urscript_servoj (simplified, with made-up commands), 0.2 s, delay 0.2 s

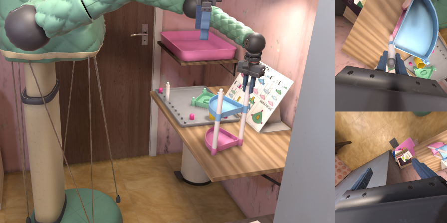R joints -59 85 85 102 93 -116 8, 523 -764 1462, 0 0 -100, 0 100 0, 110. L joints 77 4 -91 72 -102 84 -66, 823 -212 1079, 0 0 -100, -71 70 0, 21. Torso joints 915. Base. Camera 382 -1832 1712, 5 91 -42, 100 -3 5
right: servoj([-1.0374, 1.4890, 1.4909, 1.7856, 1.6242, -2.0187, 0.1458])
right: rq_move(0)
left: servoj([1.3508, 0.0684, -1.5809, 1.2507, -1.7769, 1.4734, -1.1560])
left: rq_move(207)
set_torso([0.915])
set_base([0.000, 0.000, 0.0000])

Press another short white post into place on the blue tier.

right: servoj([-1.0349, 1.4884, 1.4939, 1.7875, 1.6250, -2.0227, 0.1472])
left: servoj([1.3523, 0.0704, -1.5814, 1.2575, -1.7763, 1.4752, -1.1426])
left: rq_move(154)
set_torso([0.914])
set_base([0.000, 0.000, -0.0004])
